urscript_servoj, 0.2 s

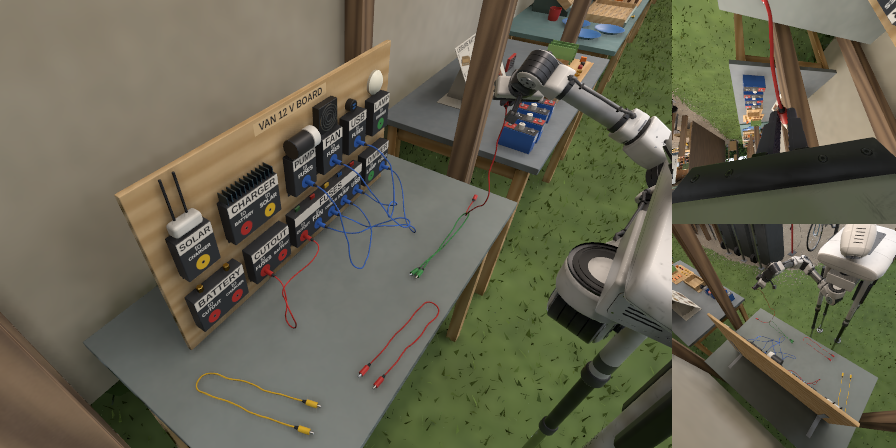R joints 105 109 -64 101 73 -89 60, 597 -474 411, 34 -64 -69, 88 47 0, 11. Torso joints 666. Base. Camera 328 646 946, 45 -58 -68, -80 -60 -1
servoj([1.8242, 1.8970, -1.1131, 1.7675, 1.2752, -1.5491, 1.0471])
rq_move(229)
set_torso([0.666])
set_base([0.000, 0.000, 0.0000])

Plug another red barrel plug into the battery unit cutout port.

servoj([1.8111, 1.9168, -1.0371, 1.7476, 1.2732, -1.5523, 0.9859])
rq_move(255)
